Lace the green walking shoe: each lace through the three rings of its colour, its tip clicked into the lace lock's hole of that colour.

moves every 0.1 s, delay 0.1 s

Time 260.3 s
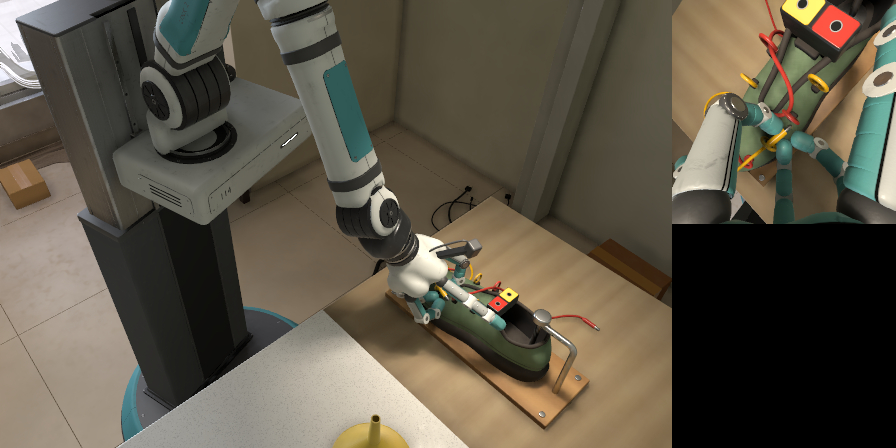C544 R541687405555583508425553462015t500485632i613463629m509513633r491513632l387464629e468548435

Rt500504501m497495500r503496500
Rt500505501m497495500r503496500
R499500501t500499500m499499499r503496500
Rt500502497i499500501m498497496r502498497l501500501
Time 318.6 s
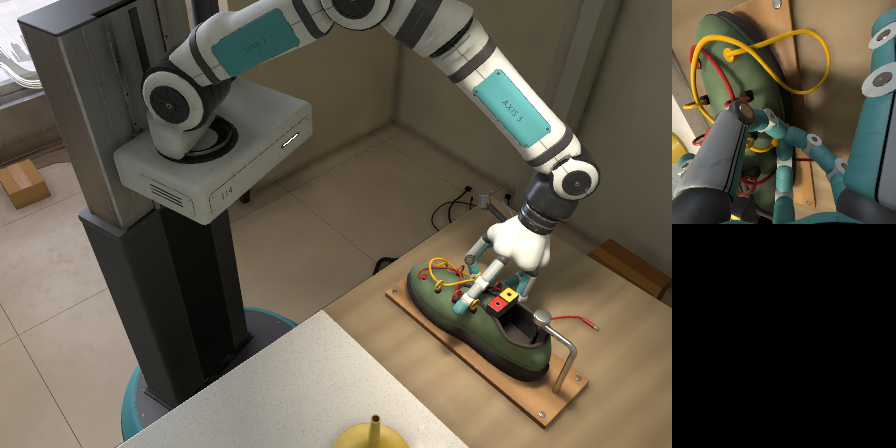C544 R561692412464592486585527455002t500492633i608465633m506505634r494509634l391464633e504573444

Rt500508494i494502504l501501501
Ri494502504r505492493l501500500
Rt500509493i494502504m493494493r506491493l502500501
Ri495502503l504501502
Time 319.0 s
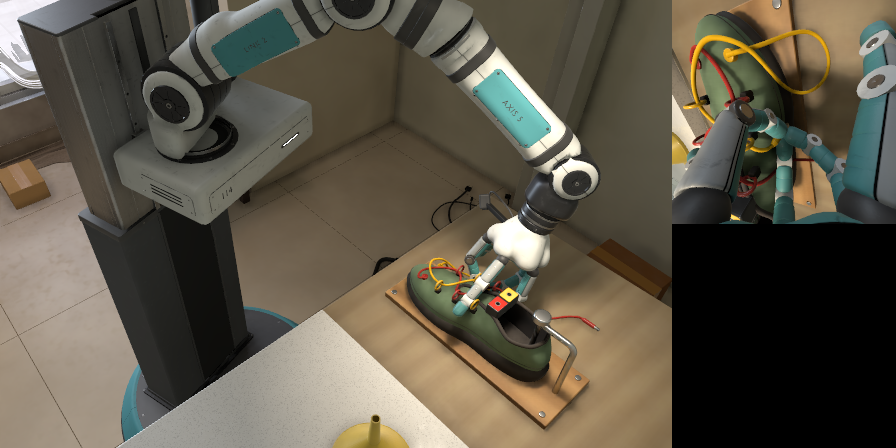C544 R561692412464592486585527455002t500492633i601467638m506505634r494509634l397467638e504573444

Ri495502503r506491492l506502504
Ri495502503l506502504
Ri495501503l507502504
hold
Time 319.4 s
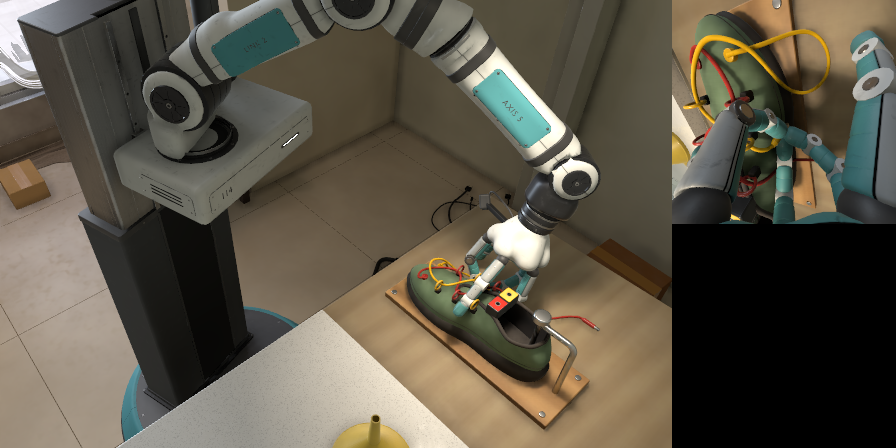C544 R561692412464592486585527455002t500492633i595469642m506505634r494510634l403468641e504573444

R497500499498499501500i496501502
R498499500496498502500i497501502l503501501
R500497500495498503500
R502494501495499502500l503501501
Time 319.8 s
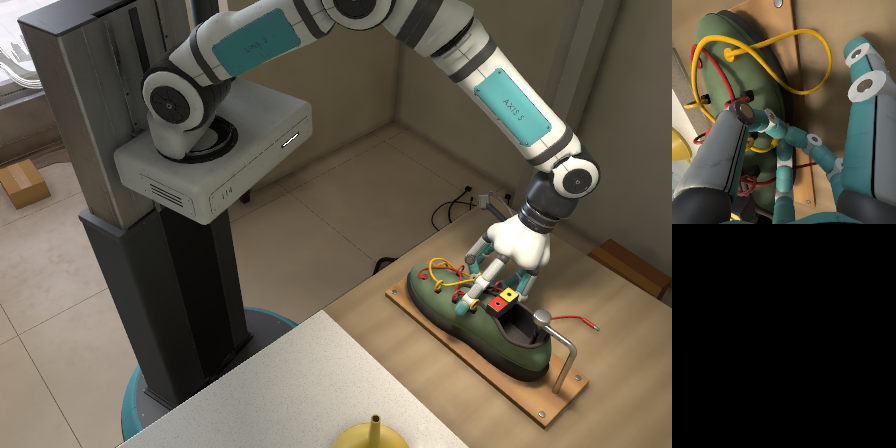C544 R561692412463591483586527456002t500492633i591470644m506505634r494510634l408470644e505574445

R504492502t500507494i499501500m494495494r505493494l502501501
R505491502498501499500m494496495
R503490501498504495500
R501488500497507491500
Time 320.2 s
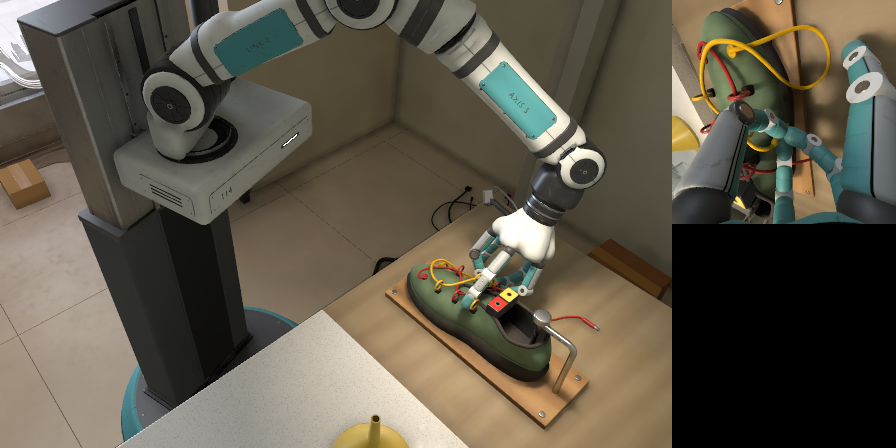C544 R563689412462590479585526455002t500492633i589471645m506505633r494509634l411471645e505574446

R500486499496510488500
R500486499496511487500
R499488499496510489500
R499491499497507491500
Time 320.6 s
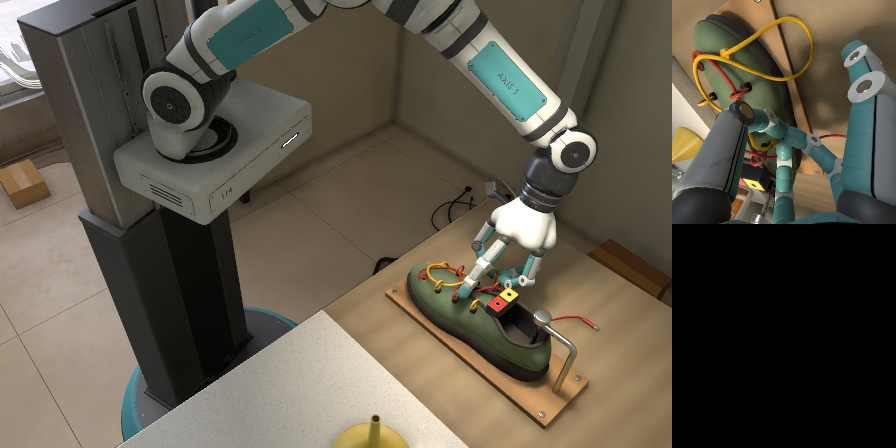C544 R564684412474594478581509442002t500492633i589472645m506505633r494509634l411471645e499566447

R499494500498504494500
R499496500
hold
hold
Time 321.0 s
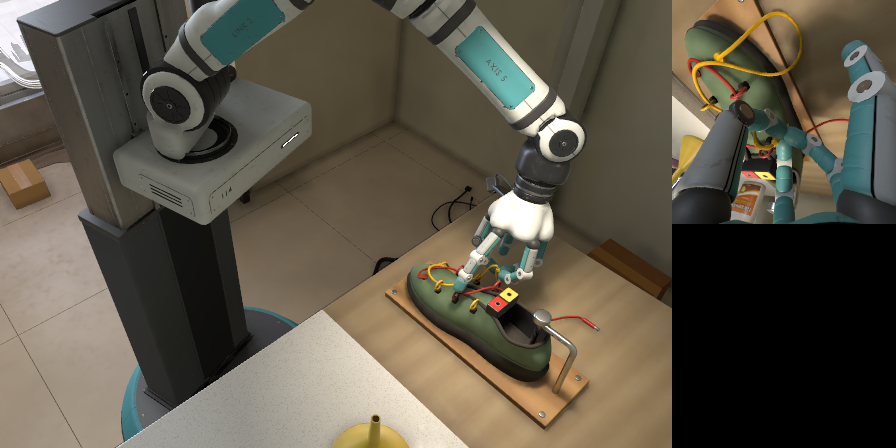C544 R564682412480595476577500436002t500492633i589472645m506505633r494509634l411471645e496563448

hold
R498497499500504499500
R498495498500508497500
R498493497500512495500
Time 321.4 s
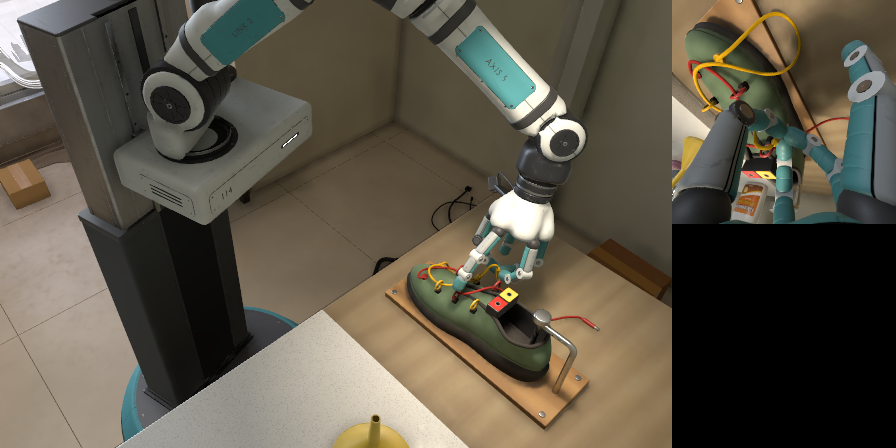C544 R564681412480595477574499433002t500492633i589472645m506505633r494509634l411471645e496563448

R497491497500515494500
R496490497500516493500
R497490497500516493500
R497490497500517493500
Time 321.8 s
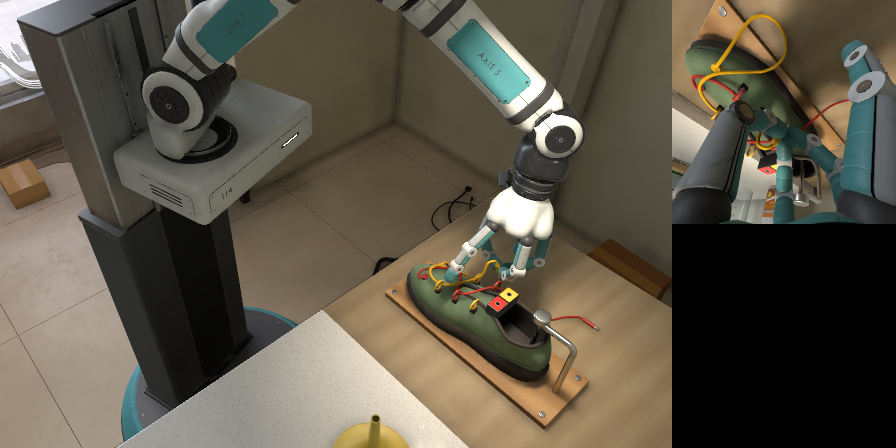C544 R564678411485597480558493419002t500492634i589472645m506505633r494509634l411471645e493560447

R497491496500517493500
R496492496500517493500m494495495r505492494
R496493495501517494500t500508493m494495494r505492493
R496493494500516494500t500509493m493494494r506491493
